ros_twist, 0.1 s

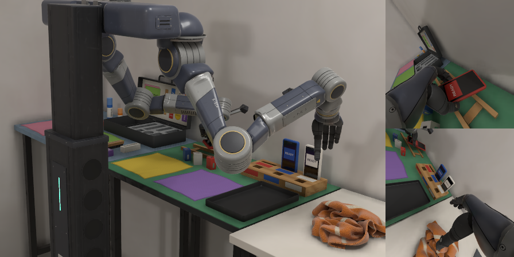R 388 -456 204, 0 0 -100, 86 50 0, 96, tips 15 -12 123, 21 106 124, 4 106 125, -13 107 122, -28 104 102. L 560 128 63, 26 14 -96, -33 -92 -22, 58, tips 15 -10 124, 23 -83 125, 6 -83 125, -10 -42 56, -22 -41 52. Base. Camera -834 -1268 628, 65 72 -25, 74 -67 2

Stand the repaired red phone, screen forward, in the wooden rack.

right_twist: {linear: {x: 0.000, y: 0.000, z: 0.000}, angular: {x: 0.00, y: 0.00, z: 0.00}}
right_gripper: {position: 0.096}
right_thumb: {thumb_x: 0.000, thumb_y: 0.000, thumb_z: 0.000}
right_index: {index_x: 0.000, index_y: 0.000, index_z: 0.000}
right_middle: {middle_x: 0.000, middle_y: 0.000, middle_z: 0.000}
right_ring: {ring_x: 0.000, ring_y: 0.000, ring_z: 0.000}
right_little: {little_x: 0.000, little_y: 0.000, little_z: 0.000}
left_twist: {linear: {x: 0.008, y: -0.060, z: 0.037}, angular: {x: 0.35, y: 0.01, z: -0.54}}
left_gripper: {position: 0.043}
left_thumb: {thumb_x: 0.000, thumb_y: 0.000, thumb_z: 0.000}
left_index: {index_x: 0.000, index_y: 0.000, index_z: 0.000}
left_middle: {middle_x: 0.002, middle_y: -0.012, middle_z: 0.004}
left_ring: {ring_x: 0.000, ring_y: 0.000, ring_z: 0.000}
left_little: {little_x: 0.000, little_y: 0.000, little_z: 0.000}
cmd_vel: {linear: {x: 0.000, y: 0.000}, angular: {z: 0.00}}
